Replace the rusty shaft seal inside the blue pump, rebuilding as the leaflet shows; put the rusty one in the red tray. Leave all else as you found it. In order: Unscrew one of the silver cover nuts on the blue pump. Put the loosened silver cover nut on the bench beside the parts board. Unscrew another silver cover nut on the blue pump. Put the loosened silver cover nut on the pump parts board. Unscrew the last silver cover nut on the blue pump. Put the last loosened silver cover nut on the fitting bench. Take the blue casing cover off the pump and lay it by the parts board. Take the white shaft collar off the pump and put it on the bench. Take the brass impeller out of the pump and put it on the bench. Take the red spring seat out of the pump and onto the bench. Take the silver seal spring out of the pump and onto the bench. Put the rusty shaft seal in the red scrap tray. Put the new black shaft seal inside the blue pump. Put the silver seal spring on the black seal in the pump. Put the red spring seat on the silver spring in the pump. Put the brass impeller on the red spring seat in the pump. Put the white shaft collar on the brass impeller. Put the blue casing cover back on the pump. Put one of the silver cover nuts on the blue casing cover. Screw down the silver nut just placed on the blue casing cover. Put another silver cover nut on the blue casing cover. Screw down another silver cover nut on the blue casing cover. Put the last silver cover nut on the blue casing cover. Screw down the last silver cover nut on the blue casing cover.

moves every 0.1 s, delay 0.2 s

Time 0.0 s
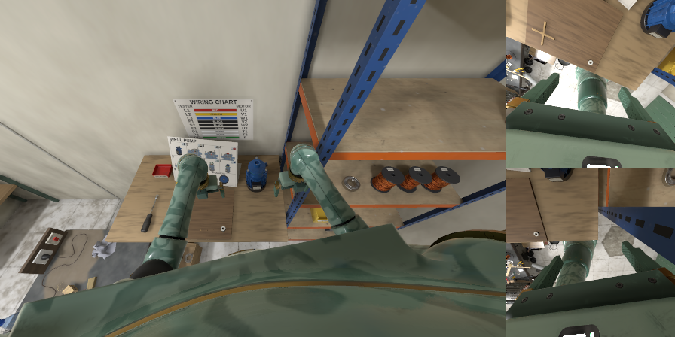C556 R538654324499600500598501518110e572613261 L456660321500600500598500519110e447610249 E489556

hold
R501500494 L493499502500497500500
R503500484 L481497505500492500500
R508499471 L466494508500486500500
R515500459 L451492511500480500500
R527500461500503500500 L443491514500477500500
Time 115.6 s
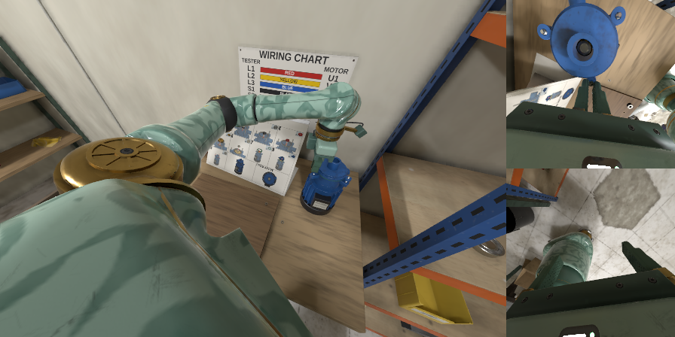C546 R582657198500600500546500411110e556599131 L552600343500600500507500400009e481556354 E555546

L501500498500453501500
L501500499500470500514
L500500500500507499505
L499499501499541499500e499512498
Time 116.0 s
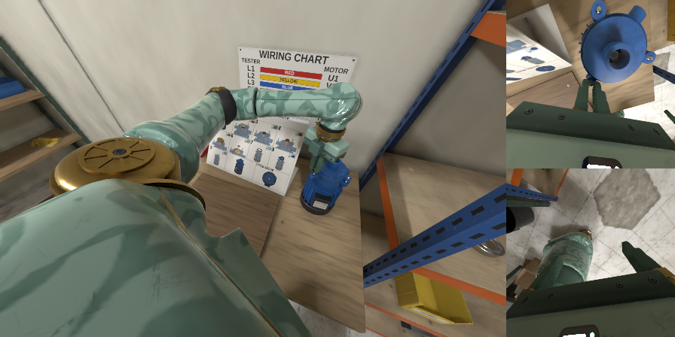C546 R582657198500600500546500411110e556599131 L552600343500600500559500419023e481552355 E555546

L499499502499557500500
L499500502500558500500
L500500502501547499500
L500500501500529499486
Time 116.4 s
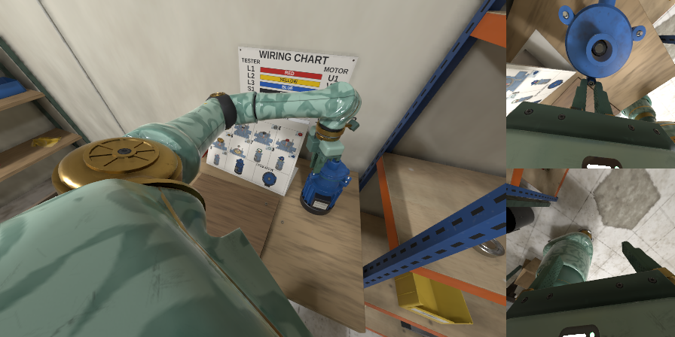C546 R582657198500600500546500411110e556599131 L552600343500600499484499401014e481557354 E555546

L500500499500493500500
L500500498500459501500
L500500498500443501500e500490502
L500500498500442501500
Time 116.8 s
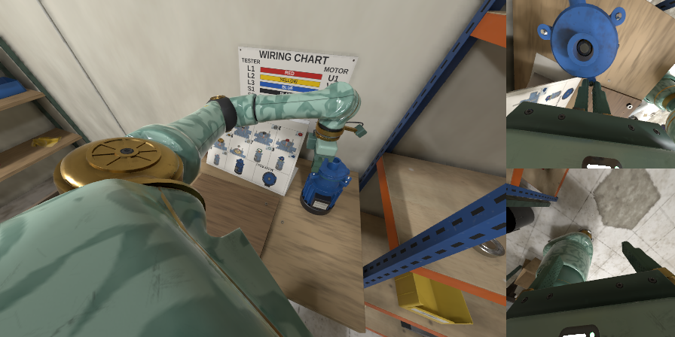C546 R582657198500600500546500411110e556599131 L552600343500600500496500400009e481556354 E555546

L500500498500453500500
L500500499500471500515
L500500500500508500505
L499499501500541500500
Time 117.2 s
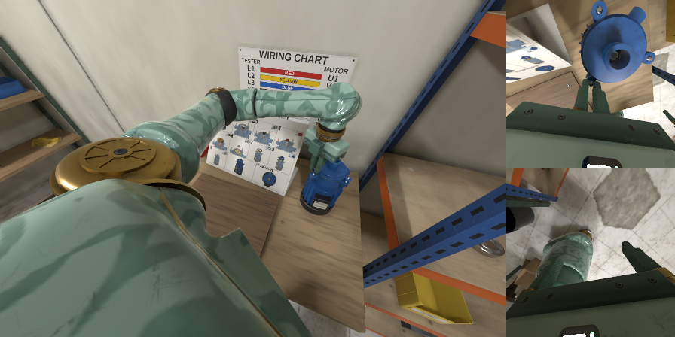C546 R582657198500600500546500411110e556599131 L552600343500600500559500419022e481552355 E555546

L499499502500557500500e500513498
L499499502500558499500
L500500502500546500500
L500500501500529500486
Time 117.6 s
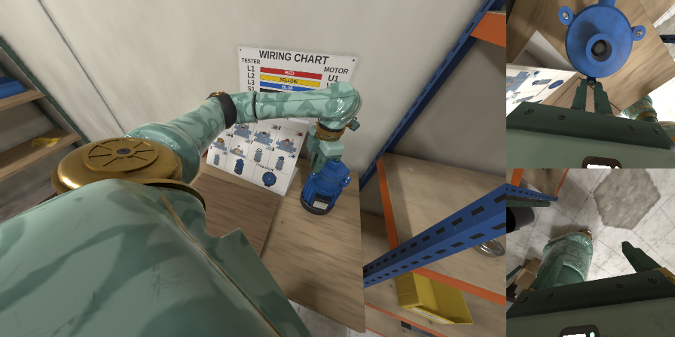C546 R582657198500600500546500411110e556599131 L552600343500600500492500400014e481556354 E555546

L500500499500493500500
L500500498500459500500
L500500498500443500500e499491502
L500500498500442500500
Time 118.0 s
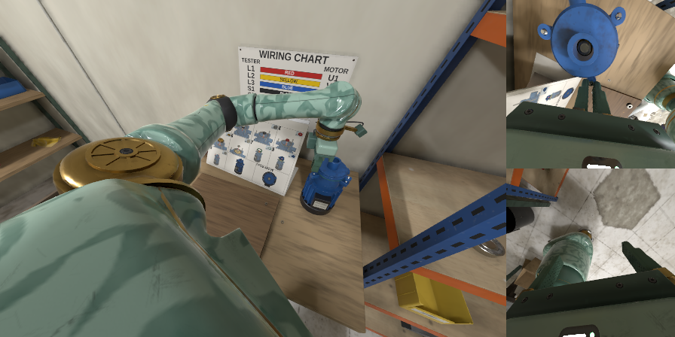C546 R582657198500600500546500411110e556599131 L552600343500600500497500400009e481555354 E555546

L501500498500453500500
L500500499500471500514
L500500500500507500505
L499500501500541500500
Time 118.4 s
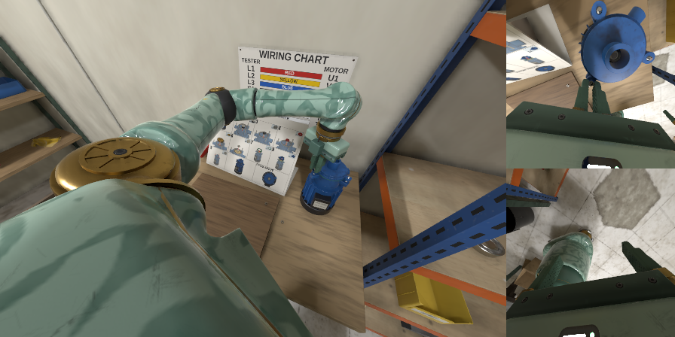C546 R582657198500600500546500411110e556599131 L552600343500600500559500419021e481552355 E555546

L499500502499557500500
L500499502499558500500e501514497
L500500502500547500500
L500500501501529500486
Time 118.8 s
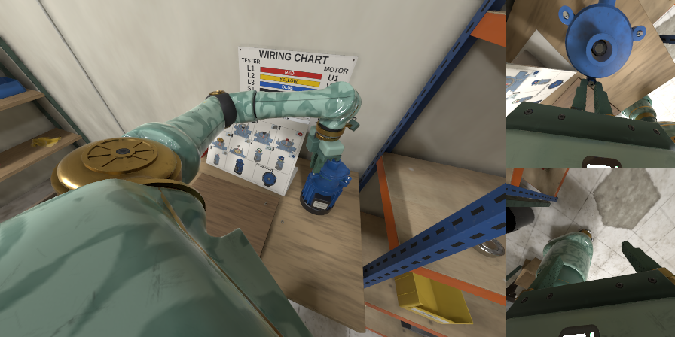C546 R582657198500600500546500411110e556599131 L552600343500600499493499400014e481556354 E555546

L500500499501493500500
L499499498500459500500
L500499498500443500500
L500499498500442500500e499490502
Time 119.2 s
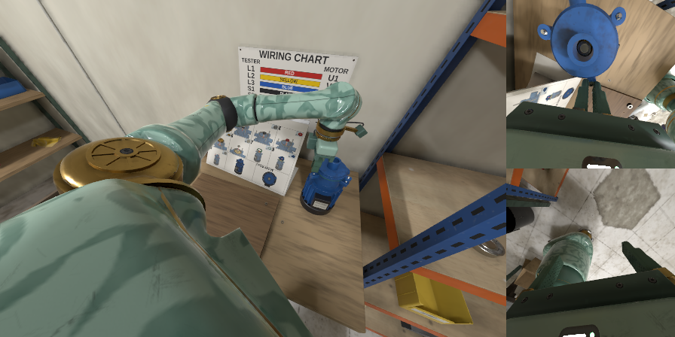C546 R582657198500600500546500411110e556599131 L552600343500600500497500400009e481556354 E555546

L500499498500453500500
L500499499500467500500
L500500499500483500500
L500500500500494500500
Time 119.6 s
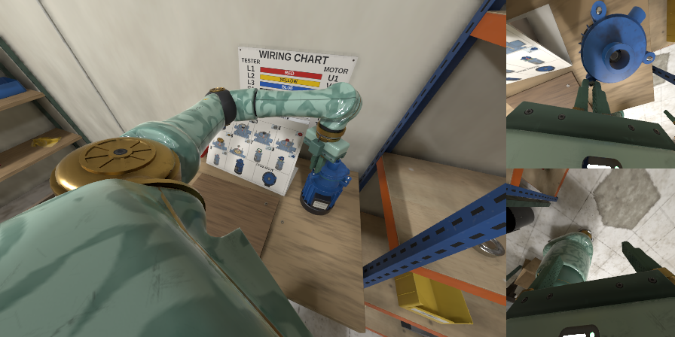C546 R582657198500600500546500411110e556599131 L552600343500600500564500423009e481552355 E555546

hold
hold
L499499501500525500515
L499499501500549500505
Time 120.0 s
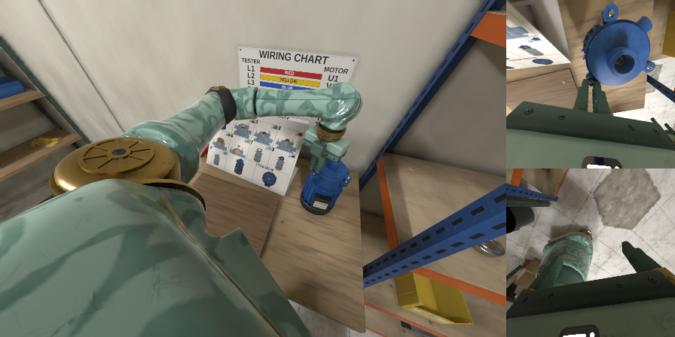C546 R582657198500600500546500411110e556599131 L552600343500600500565500424009e481552355 E555546

L499499502500559499500
L499500502500558500500e501515497
L500500501500547500500
L500500500500529500486
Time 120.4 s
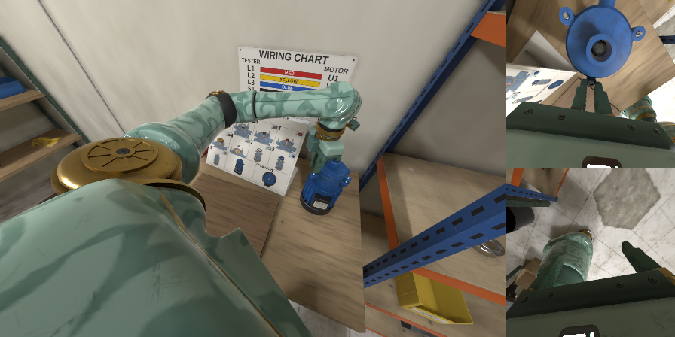C546 R582657198500600500546500411110e556599131 L552600343500600500493500400014e481556354 E555546

L500500500500493500500
L499500498500459500500
L499500498500443501500
L500500498500442501500
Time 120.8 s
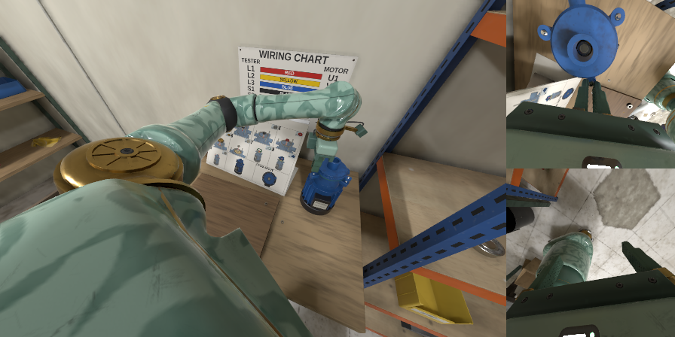C546 R582657198500600500546500411110e556599131 L552600343500600500496500400009e481556354 E555546

L500500498500452500500
L500500499500471500514
L499500500500507500505e500505499
L499500501500541500500
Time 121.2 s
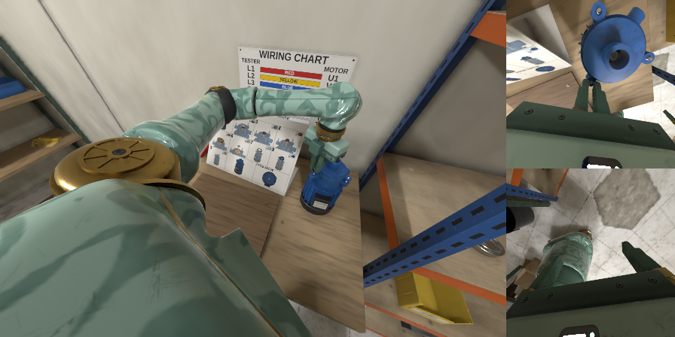C546 R582657198500600500546500411110e556599131 L552600343500600500559500419021e481551355 E555546

L499500502500557500500
L499500502500558500500
L500499501500547500500
L500499500500529500486
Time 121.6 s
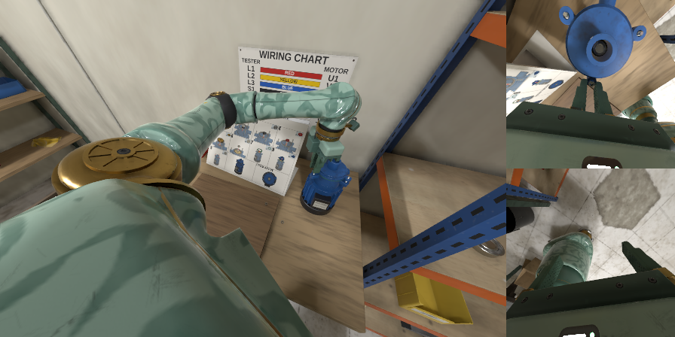C546 R582657198500600500546500411110e556599131 L552600343500600500493500400014e481556354 E555546

L500500500500493500500e500501500
L500500498500459500500
L500500498500443500500
L500500498500442500500
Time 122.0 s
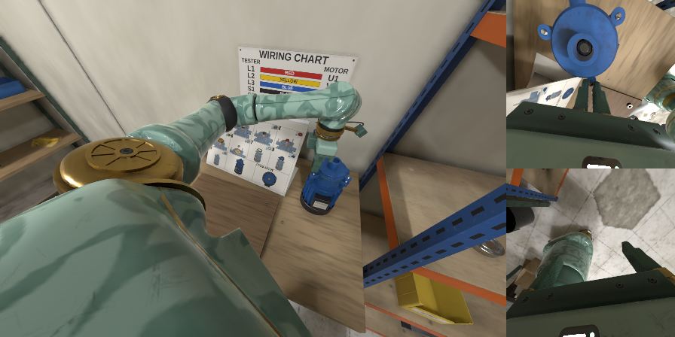C546 R582657198500600500546500411110e556599131 L552600343500600500508500400009e481556354 E555546

L500500498500453500500
L500500499500470500515
L500500500500507500505e501505499
L499500501500541500500
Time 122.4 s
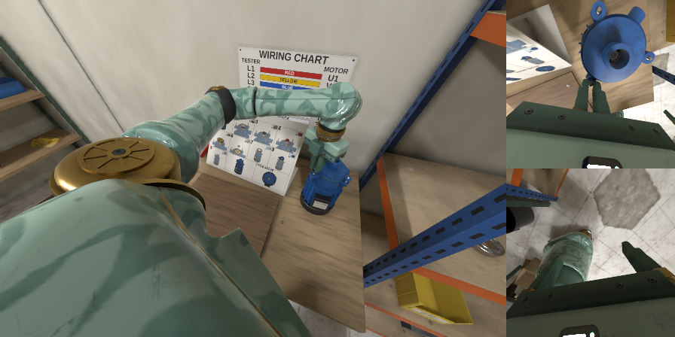C546 R582657198500600500546500411110e556599131 L552600343500600500560500420020e481551355 E555546

L499499502499557500500
L500499502500558500500
L500500501500547500500
L500500501500529500486
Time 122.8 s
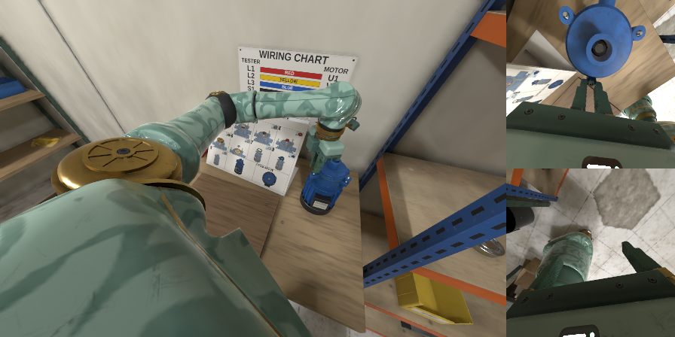C546 R582657198500600500546500411110e556599131 L552600343500600500484500401014e481556354 E555546

L500500500500493500500e500501500
L500500498500459500500
L500500498500443500500
L500500498500442500500
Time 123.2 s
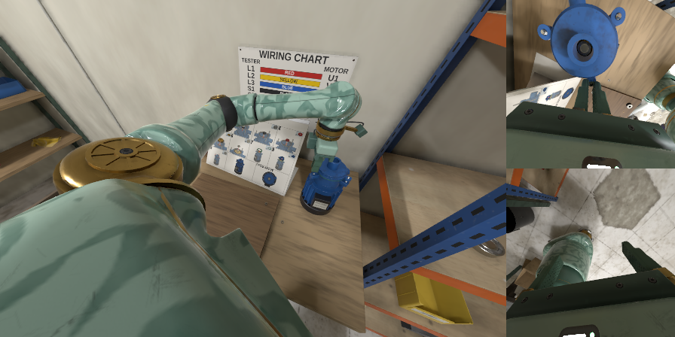C546 R582657198500600500546500411110e556599131 L552600343500600500497500400009e481556354 E555546

L500500498500453500500
L500500499500471500514
L500500500500507500505e501505499
L499500501500541500500
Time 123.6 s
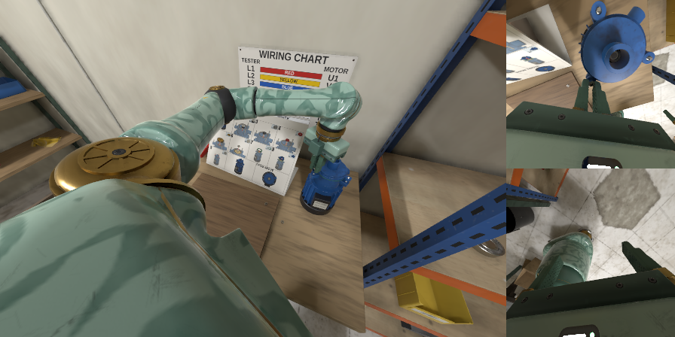C546 R582657198500600500546500411110e556599131 L552600343500600500560500420009e481551355 E555546

L499499502499557500500
L499499502500558500500
L500500501500547500500
L500500501500529500486
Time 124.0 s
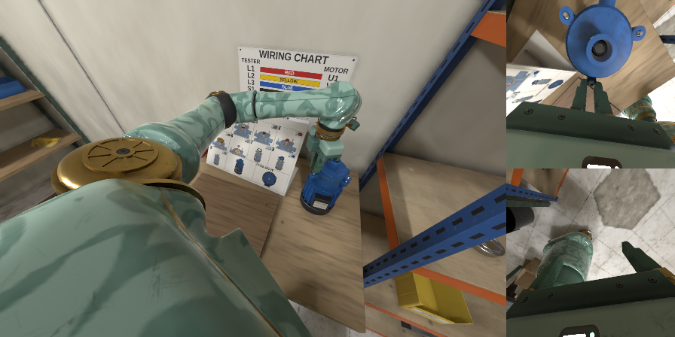C546 R582657198500600500546500411110e556599131 L552599343500600500493500400014e481556354 E555546

L500499500500493500500e501502499
L500499498500459500500
L500499498501443500500
L500499498501442500500
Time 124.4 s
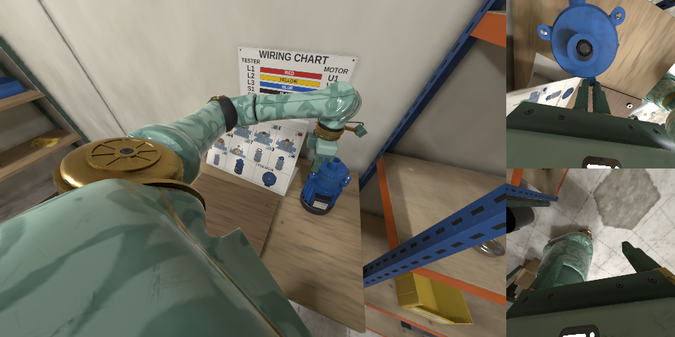C546 R582657198500600500546500411110e556599131 L552600343500600500496500400009e481556354 E555546

L500499498500453500500
L500499499499471500514
L500499500500507500505
L499499501500541500500
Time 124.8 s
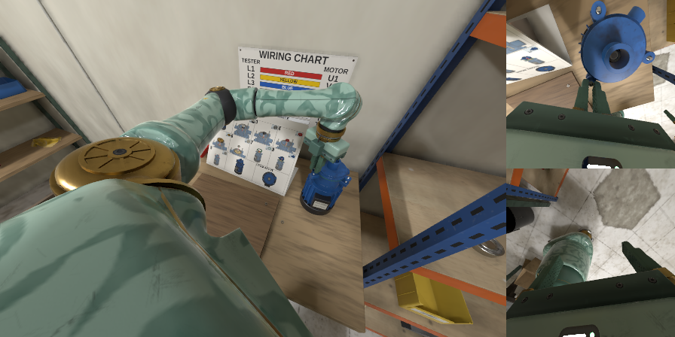C546 R582657198500600500546500411110e556599131 L552600343500600500559500419023e481552355 E555546

L499500502500557500500e499514498
L499500502500557500500
L500500501500547500500
L500500501500530500486
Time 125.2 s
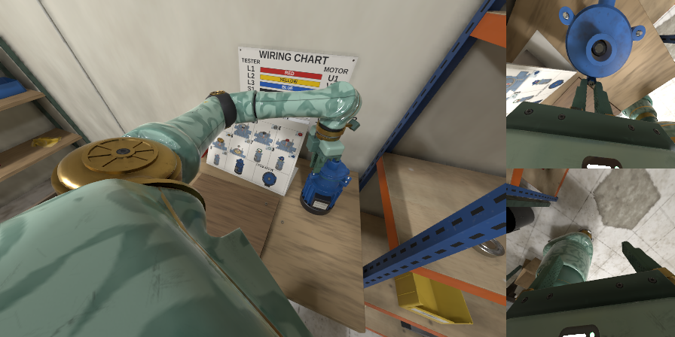C546 R582657198500600500546500411110e556599131 L552599343500600500493500400014e481556354 E555546

L500500500500493500500
L500500498500458500500
L500500498500443500500e499491502
L500500498500443500500
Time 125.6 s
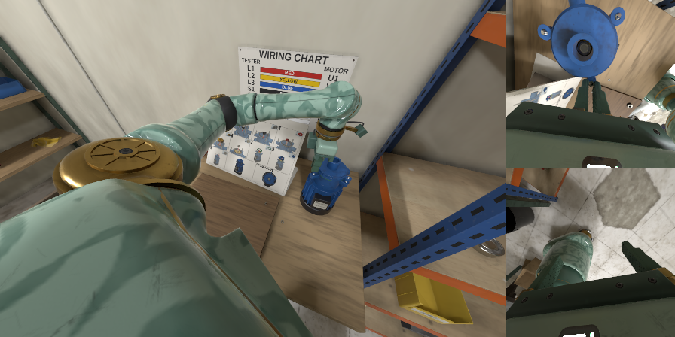C546 R582657198500600500546500411110e556599131 L552600343500600500497500400009e481555354 E555546

L500500498500453500500
L500500499500471500514
L500500500500507500505
L499500501500541500500
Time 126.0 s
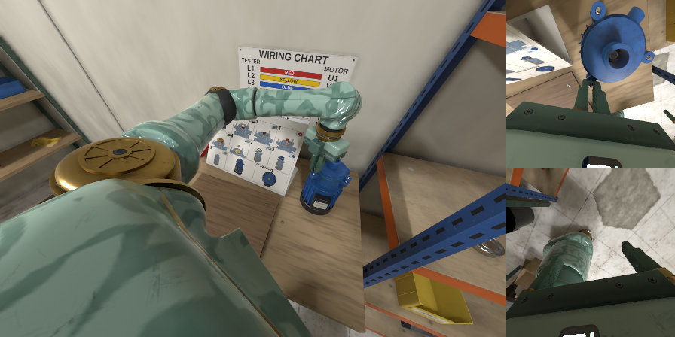C546 R582657198500600500546500411110e556599131 L552599343500600500559500420009e481552355 E555546

L499500502499557500500
L499500502500558500500e501514497
L500499502500547500500
L500499501500529500486
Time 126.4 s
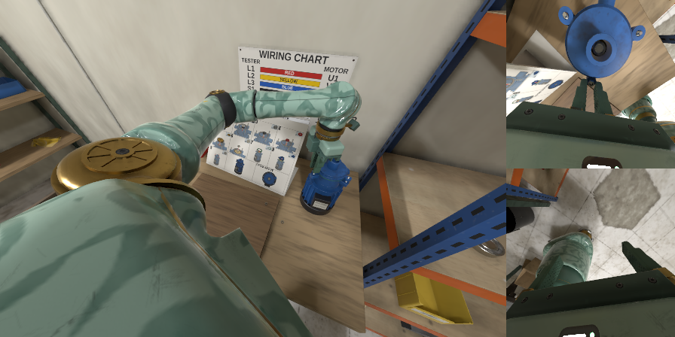C546 R582657198500600500546500411110e556599131 L552600343500600500484500401014e481556354 E555546

L500500499500492500500
L500500498500459500500
L500500498500443500500
L500500498500442500500e499490502
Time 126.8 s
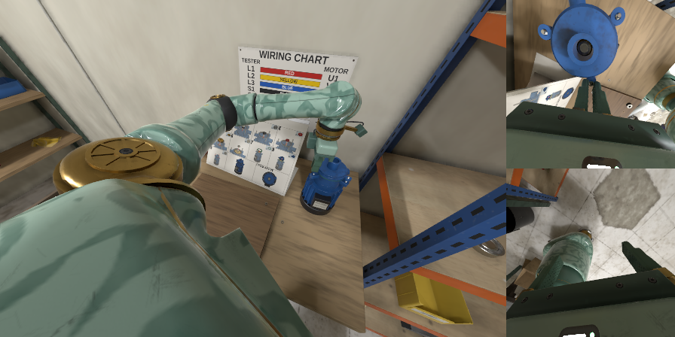C546 R582657198500600500546500411110e556599131 L552600343500600500508500400009e481555354 E555546

L501500498500453501500
L501500499500467501500
L500499500500483500500
L500498500500494499500
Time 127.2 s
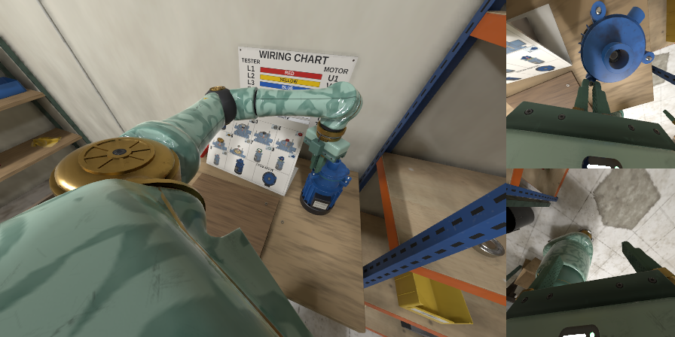C546 R582657198500600500546500411110e556599131 L552599343499600500561500421009e481551355 E555546

hold
L500498500
hold
hold
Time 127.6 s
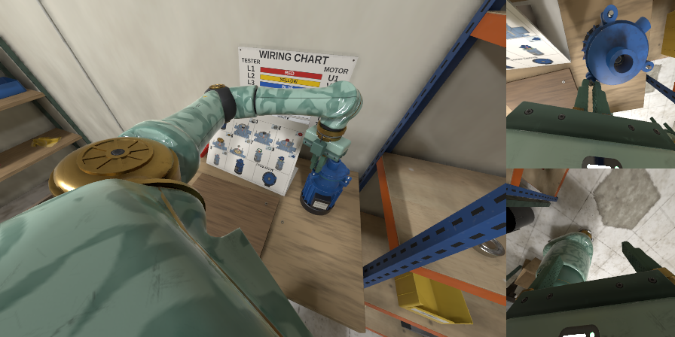C546 R582657198500600500546500411110e556599131 L552599343500600500566500425009e481551355 E555546

hold
L499493500
L499487496
L499487479
L499493460
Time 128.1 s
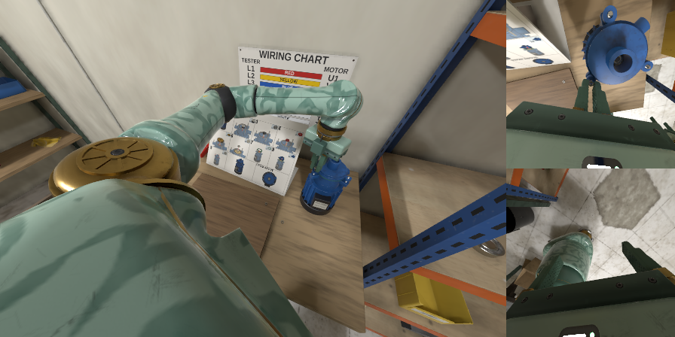C546 R582657198500600500546500411110e556599131 L552597343500600500566500424009e481549355 E555546

L499508451
L499525449e516516494
L498539453
L498546455
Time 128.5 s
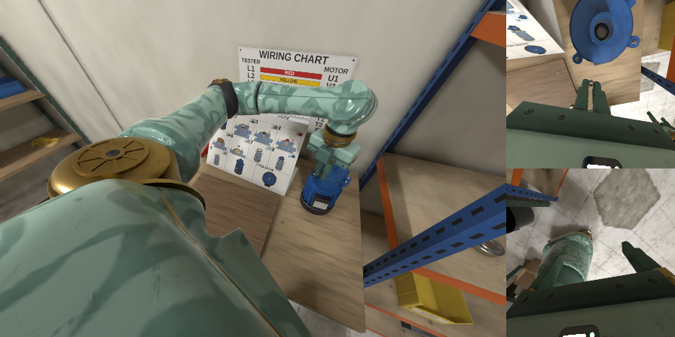C546 R582657198500600500546500411110e556599131 L551600323500600501566500424009e486551354 E555546

L498548457
L499548457
L499548457
L499548460e515538479
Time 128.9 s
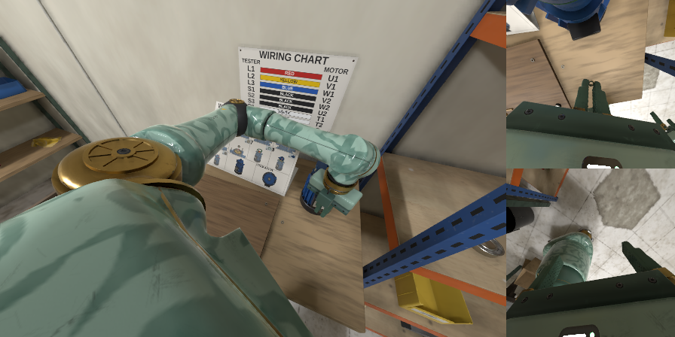C546 R582657198500600500546500411110e556599131 L551620304500600500566500425009e494564348 E555546

L499549468e508538479
L499547479e502533481
L499540490e497526485
L499533497
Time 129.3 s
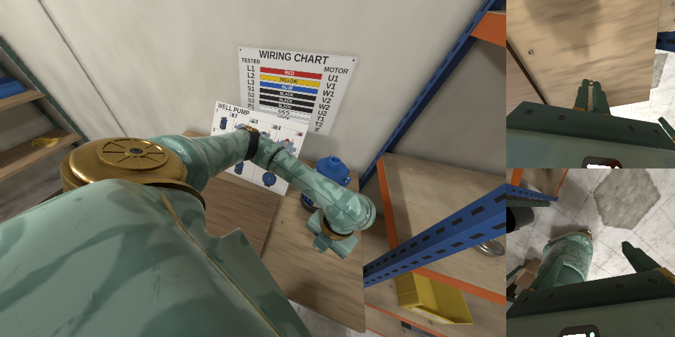C546 R582657198500600500546500411110e556599131 L550640291500600500566500425009e498578340 E555546

L500521500
L500510501
L500503501
hold
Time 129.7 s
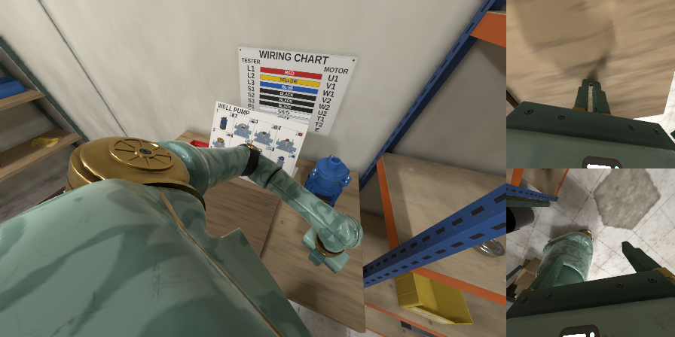C546 R582657198500600500546500411110e556599131 L550650290500600500566500424009e496584337 E555546

hold
L500500500
L500499500500500501514
L500499500500500501510
L500499500500500500500
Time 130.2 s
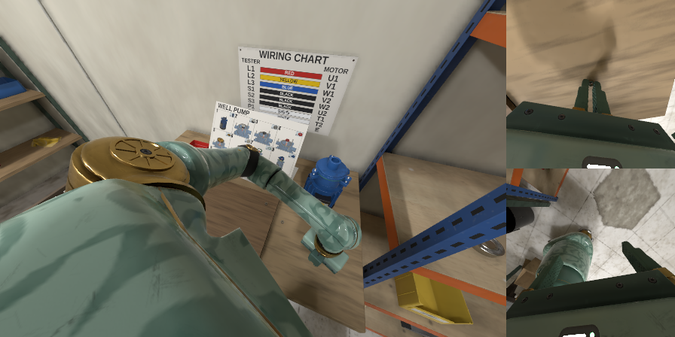C546 R582657198500600500546500411110e556599131 L550650290500600500566500424017e496584337 E555546

hold
hold
hold
L500489500
L500477500
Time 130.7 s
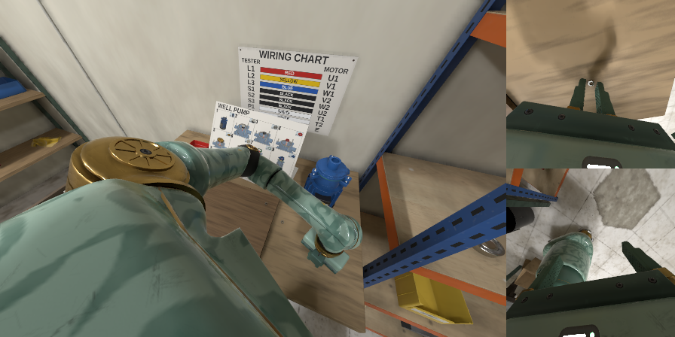C546 R582657198500600500546500411110e556599131 L550650290500600500566500424019e497584337 E555546

L501464503
L502454508500499500506
L505449520500496500500
L509448531500492501507
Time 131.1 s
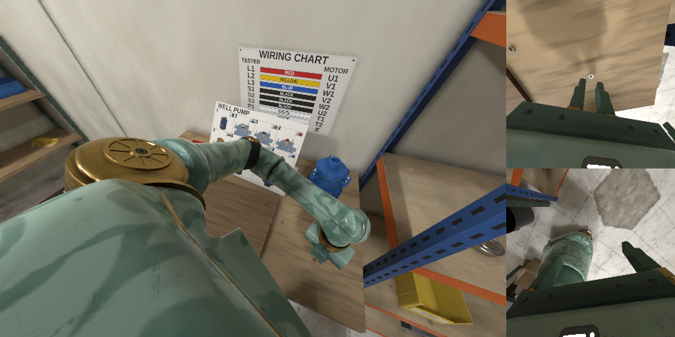C546 R582657198500600500546500411110e556599131 L551636291501600500566499425023e498576341 E555546

L511449538500491501500
L511450540500491501505
L511450541500491501500e493467512
L512451541500490500506
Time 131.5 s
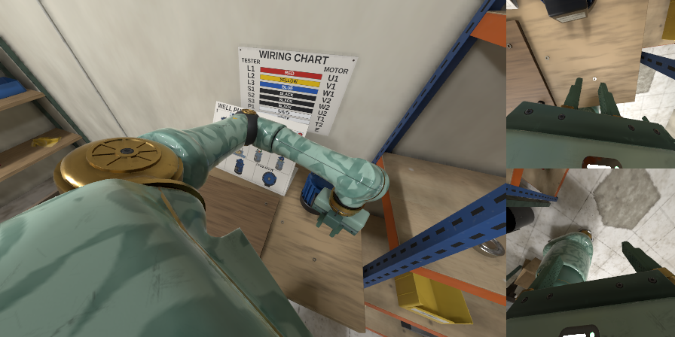C546 R582657198500600500546500411110e556599131 L556611308500600500576500434035e496559349 E555546

L513454543500490500500
L513458546500490500508
L515468551501489500500
L515479555501488500504
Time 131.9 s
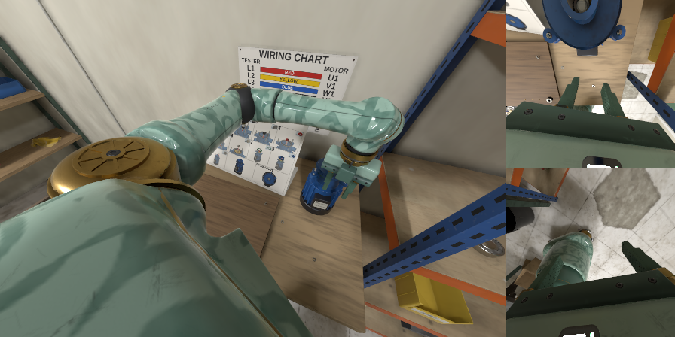C546 R582657198500600500546500411110e556599131 L561594325500600499583499445050e494546352 E555546

L513491548500489500500
L509499535501492500500
L505502518501496500500
hold
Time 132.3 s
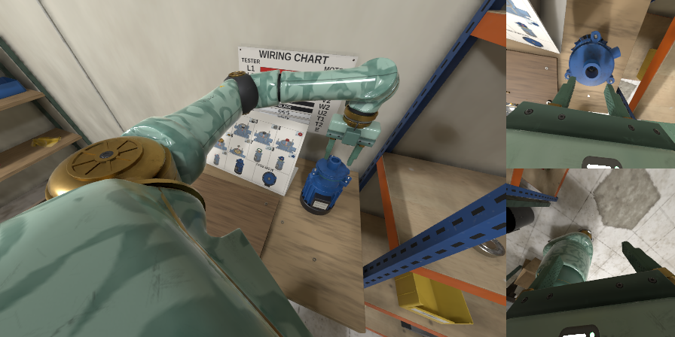C546 R582657198500600500546500411110e556599131 L566589344500600499591500458054e495543351 E555546

hold
hold
hold
L500505499
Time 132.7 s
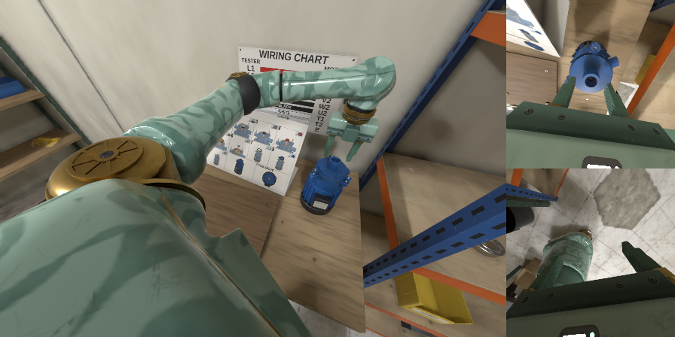C546 R582657198500600500546500411110e556599131 L567589346500600500591500459054e495543351 E555546

L501510499
L501517499
L500521499e499515499
L500517499e498513499
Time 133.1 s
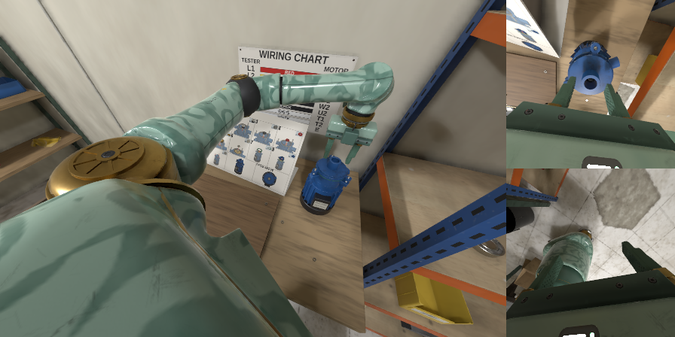C546 R582657198500600500546500411110e556599131 L567593346500600500591500459054e496546351 E555546

L500509500e500507499
Le499502500
L499501500500500500460
L499500500500500500460
